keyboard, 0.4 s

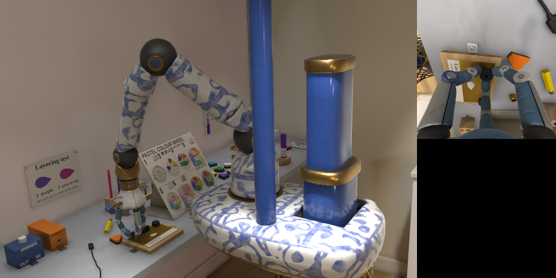R -267 606 1205, 0 100 0, -49 0 87, 22, tips 0 -18 147, 15 11 146, -17 8 146. Base. Camera 644, -2 26 97, 100 6 0

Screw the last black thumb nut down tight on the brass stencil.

> r3 w1 z4 thumb 0 -3 1 index 2 1 1 middle -3 1 1
